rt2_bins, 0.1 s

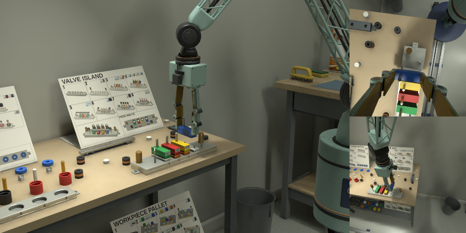R 197 -636 112, -2 -3 -100, 59 81 -3, 75. Base. Camera 1758 -305 621, -93 -23 -28, -23 97 -2

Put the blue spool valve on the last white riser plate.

0 129 130 123 128 128 128 160 128 128 128
